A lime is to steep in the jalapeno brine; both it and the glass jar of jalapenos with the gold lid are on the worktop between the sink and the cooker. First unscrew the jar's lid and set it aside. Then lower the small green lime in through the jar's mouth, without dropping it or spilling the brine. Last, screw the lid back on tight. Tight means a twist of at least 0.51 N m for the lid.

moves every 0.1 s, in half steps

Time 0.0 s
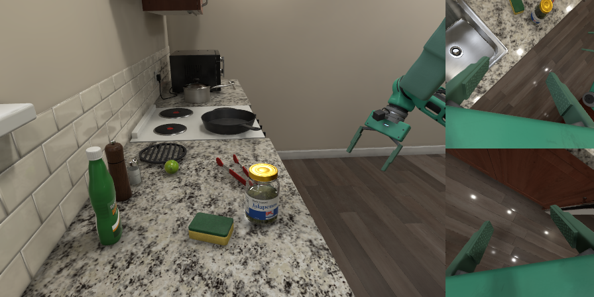C523 R612601454456589489434476571104e689574386 L548510313485589543580485558104e635505271

hold
B500497502
B501490506
B502479512
B503468518
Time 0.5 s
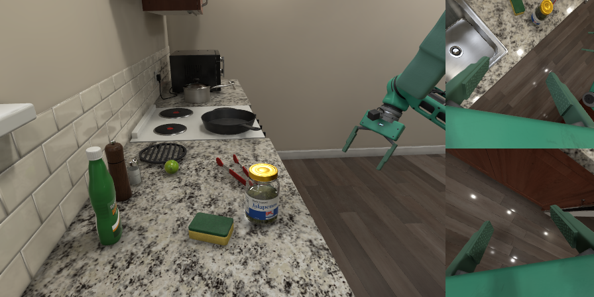C523 R608601458457589488432476570104e688574390 L547510314484589543579485560104e636505274

B504458523
B504449528
B505442532
B506438535
B507433538
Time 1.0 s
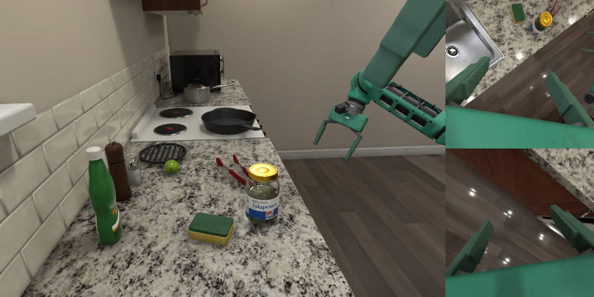C523 R589601476458589484425476562104e676574415 L544510326479589541572485568104e636505294

B508431539
B508431539
B507432539
B507434538
B506437535
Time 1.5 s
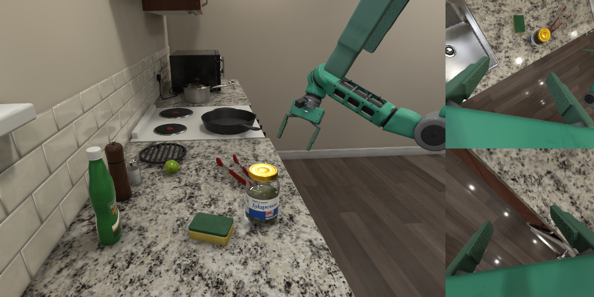C523 R561601494461589478417476550104e656574447 L538510340474589538561485578104e634505321

B506444531
B505453527
B504461523
B502470517
B501480511
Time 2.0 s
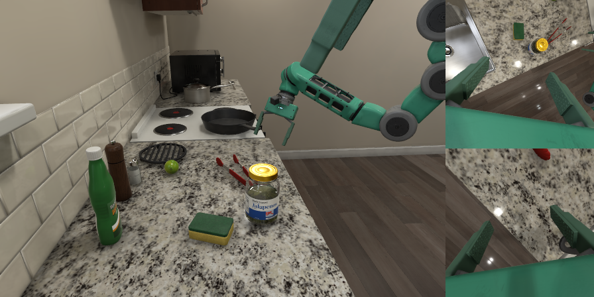C523 R543601504463589475413476543104e640574466 L533510348471589535555485582104e630505339

hold
hold
hold
hold
hold
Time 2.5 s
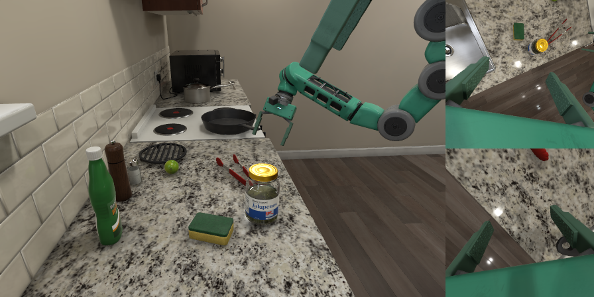C523 R543601504463589474413476543104e639574467 L533510348471589535554485583104e630505340

hold
R490494492503496501500 L502514511500496504500
R479486485507492503500 L504532526502494511500
R466476476512488504500 L508556542503490520500
R459472469515486505500 L509566553503486524500
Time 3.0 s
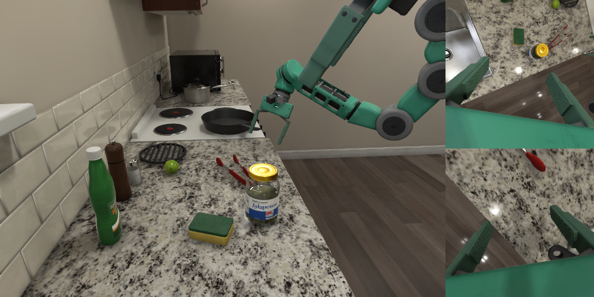C523 R538598500463590477411472536104e637573468 L534517354461585534551489585104e633516343

R451466462516482507500 L513578563505482527500
R445464461517480508500 L513582567505482530500
R440462457519478507500 L514586569506482532500
R437458452521478508500 L517588572506480532500
R435456453521478508500 L516586570506480532500
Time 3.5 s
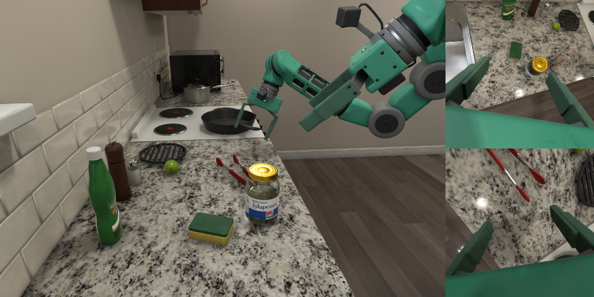C523 R523588490461591485408463515104e629571468 L537538371435570529538497593104e652547352

R435456453520476509500 L516584570506480532500
R434454451520476509500 L516586568507482534500
R434454451520476509500 L516586568505482535500
R433454450522478510500 L518586567505480535500
R434456451522478510500 L519586568505480535500
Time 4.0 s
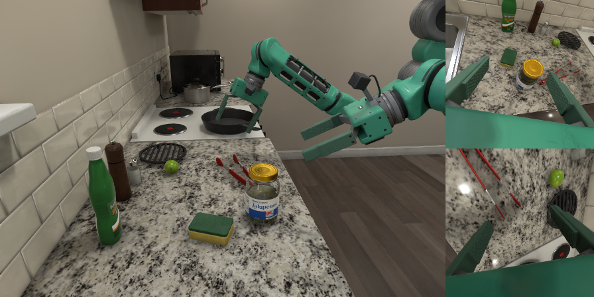C523 R508578479457590492410457491104e617567467 L541557386416550519523501597104e678566356

R437458452520478509500 L518584567505480535500
R439460455519478507500 L520586566504480533500
R444462459519480507500 L520582566504482533500
R450464465516482507500 L519576564505484530500
R460472470513486506500 L517564553504486526500
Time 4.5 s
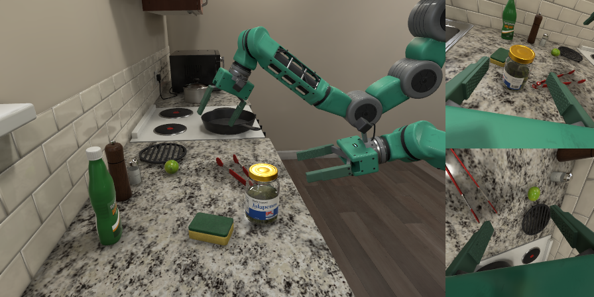C523 R493568467452588499417455466104e605561464 L547579403403523505505502600104e691573354

R466476476510488505500 L514552545504488521500
R474484481508492505500 L510536531503490517500
R482488486505494504500 L505524520503494512500
R490492492 L502512511
hold
